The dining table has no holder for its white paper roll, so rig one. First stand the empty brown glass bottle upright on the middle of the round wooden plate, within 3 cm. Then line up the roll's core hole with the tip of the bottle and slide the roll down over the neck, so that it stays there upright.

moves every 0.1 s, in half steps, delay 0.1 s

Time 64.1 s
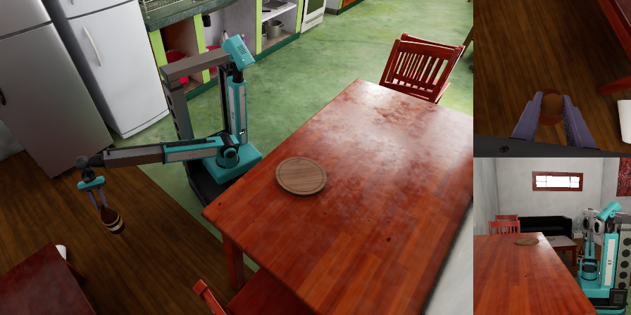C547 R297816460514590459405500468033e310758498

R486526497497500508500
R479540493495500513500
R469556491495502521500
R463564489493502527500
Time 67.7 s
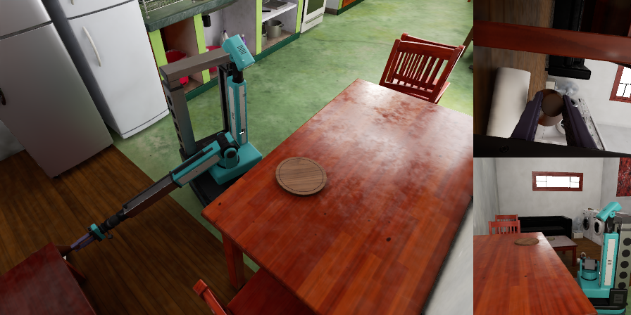C547 R230887436425506434494400498033e304873491

R500494500497500509500
hold
R500494500499498508500
R500494500
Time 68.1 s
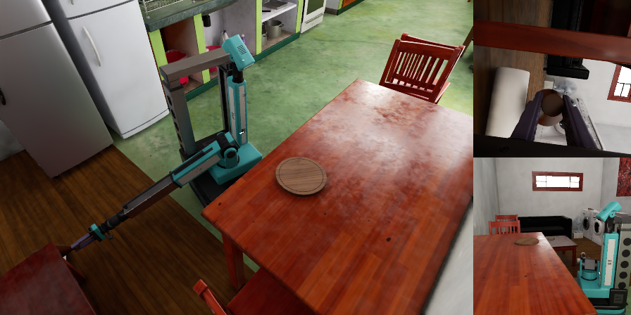C547 R230888436425504434495400499033e304874491

R500494500497500508500
R500500500
R500508500497500508500
R498516499
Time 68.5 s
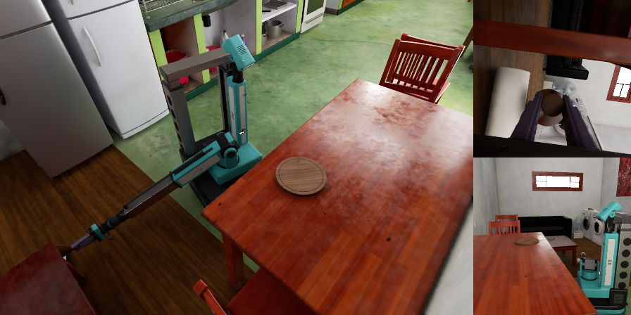C547 R230888436425504434496400499033e304875491

R498520499
R500516500
R500512500
R506506502
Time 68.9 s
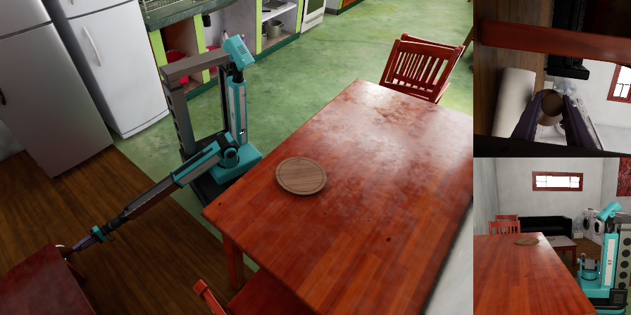C547 R230893436425503434496400499033e303880491

R513500505
R526498511
R540496518
R558498528
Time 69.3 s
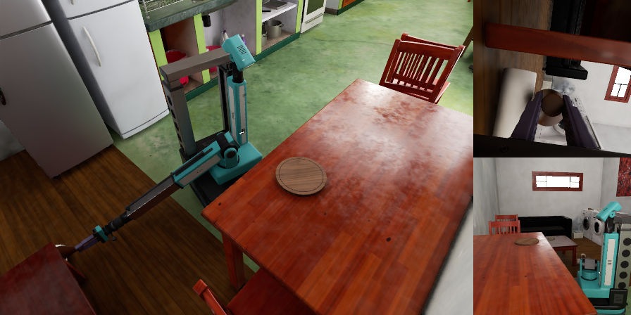C547 R234894437425502434498400500033e306881492

R572496536
R585494542
R594494545
R596494546
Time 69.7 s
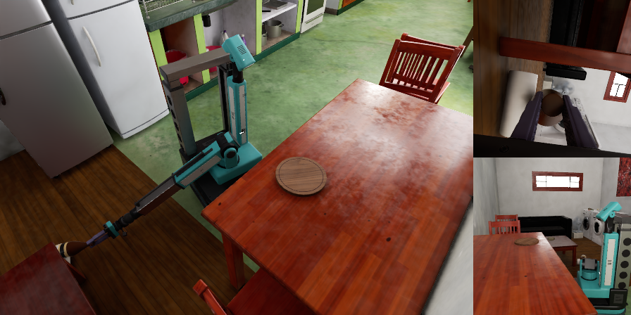C547 R251894446425502434498400499033e321881499

R596494546
R593486545
R586474540498498506500
R574470532
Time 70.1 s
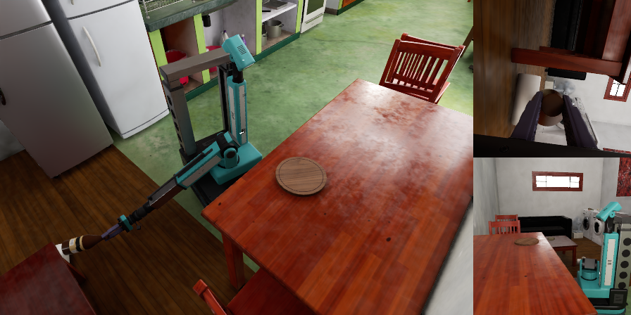C547 R271893456425504434496400499033e341878509

R557468524
R538472517
R524478510
R511486506
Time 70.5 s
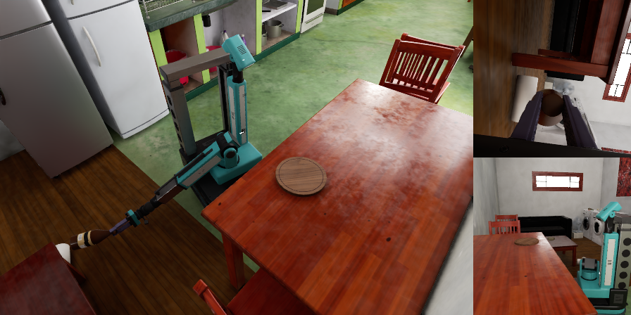C547 R282888461426504433496400499033e354872515

R504492501
hold
R500494500497500508500
hold
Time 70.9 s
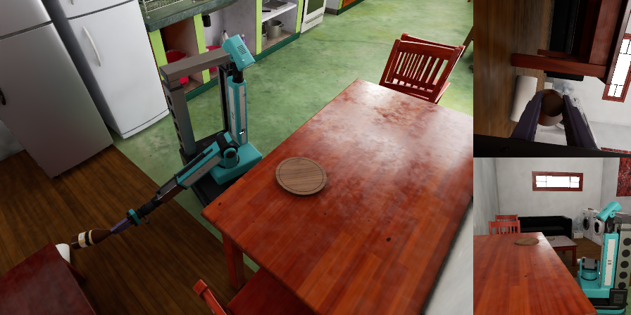C547 R283887461426504433496400499033e355871515

hold
hold
hold
hold
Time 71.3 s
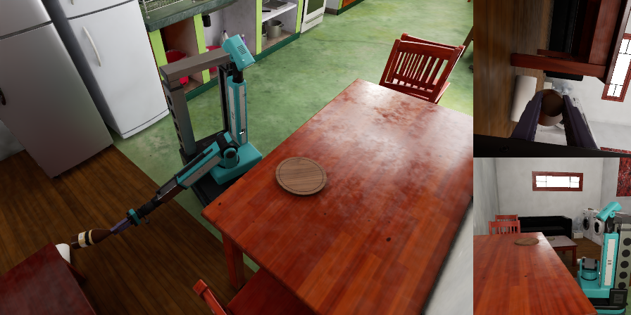C547 R283887462426503433496400499033e355871516

hold
hold
hold
hold
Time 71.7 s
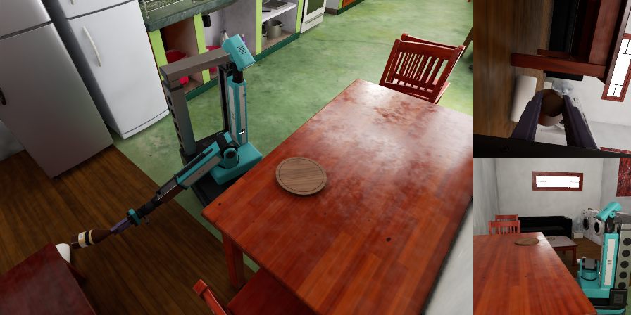C547 R283887462426503433496400499033e355871516

hold
hold
hold
R498496499
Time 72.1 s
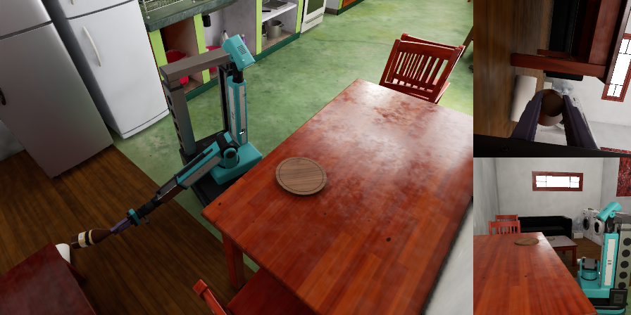C547 R283887462426503433496400499033e355871516

R491496495
R480496491
R460494482
R441496473
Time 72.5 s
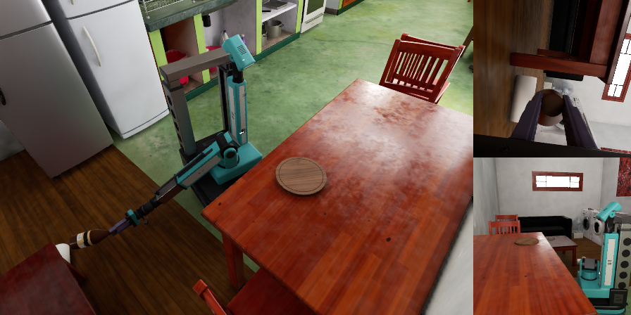C547 R280887460426504433496400499033e353872515

R428496464
R418498461
R413498459
R411498459
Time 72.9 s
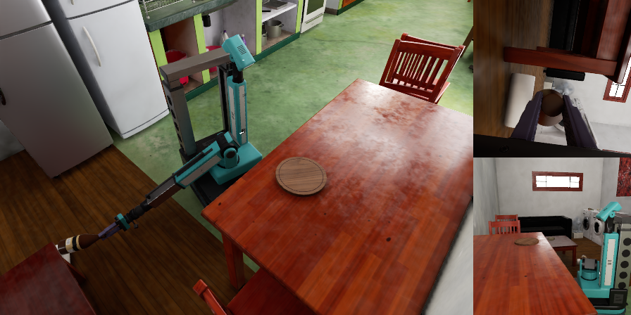C547 R264888452426504433496400499033e339873508

R411496459
R413496459
R413498459
R414498460
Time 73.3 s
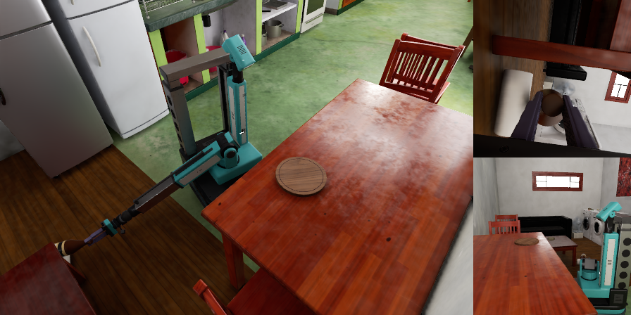C547 R245889444426504433496400499033e320875500

R427506466
R443518474
R469524487
R489522496
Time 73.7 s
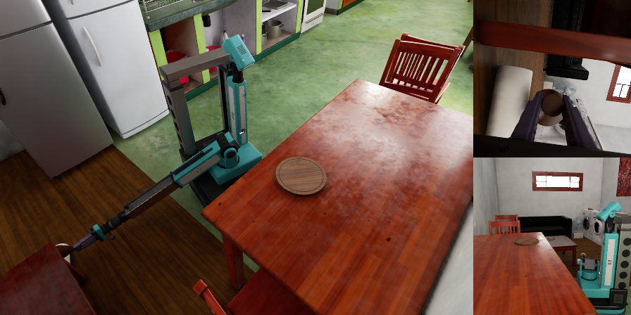C547 R230892437426503433496400499033e304878492

R502516501
R504510501
hold
hold
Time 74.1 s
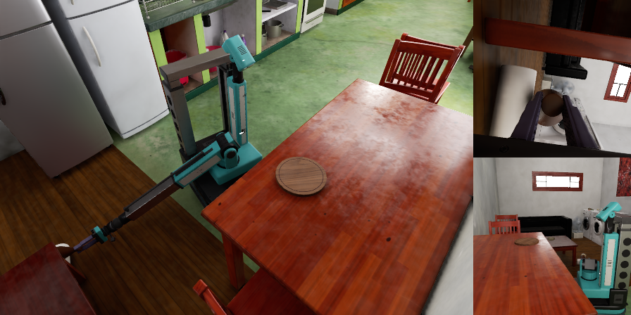C547 R230895437425500433499400500033e303883491

hold
hold
R506502502
R515502505
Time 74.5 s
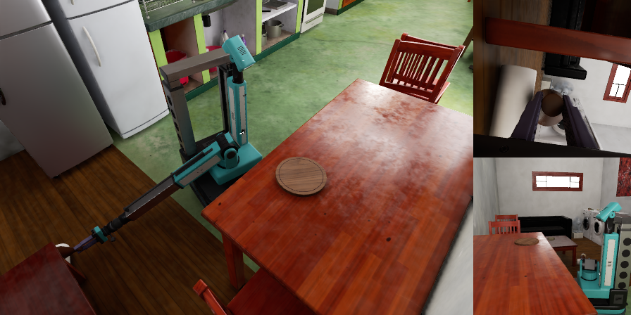C547 R230895437425500433499400500033e303884492

R530502512
R543502521
R562502530
R577502535
